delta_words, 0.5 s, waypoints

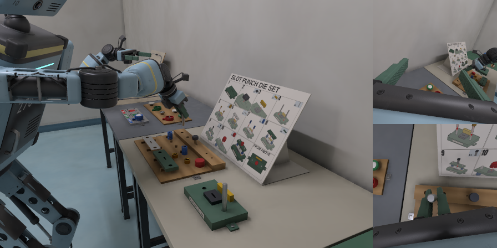R -16 341 1070, 43 83 35, 63 1 -78, 11. L -228 151 1467, 91 7 -41, -41 4 -91, 110. Camera 1260, -1 34 94, 100 2 0

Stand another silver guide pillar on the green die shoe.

R right 30 down 10 near 187 cw 12 close 11 L right 0
